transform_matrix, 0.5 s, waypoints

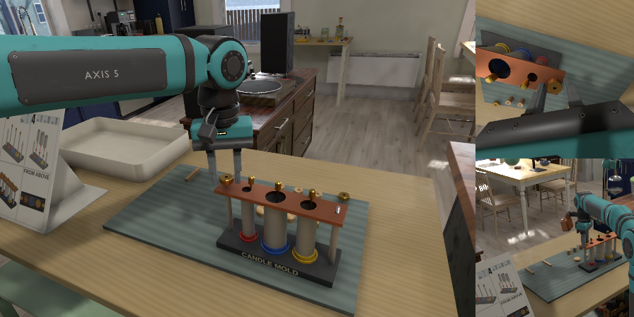R 583 -285 174, 0 0 -100, -37 93 0, 35. Camera 120 -495 489, 82 32 -48, 34 -94 -5
matrix: -0.931 -0.366 0.002 0.583 -0.366 0.931 -0.004 -0.285 -0.001 -0.005 -1.000 0.174; gripper: 0.035

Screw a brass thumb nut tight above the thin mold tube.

matrix: 0.092 -0.996 0.003 0.583 -0.996 -0.092 -0.007 -0.285 0.007 -0.002 -1.000 0.174
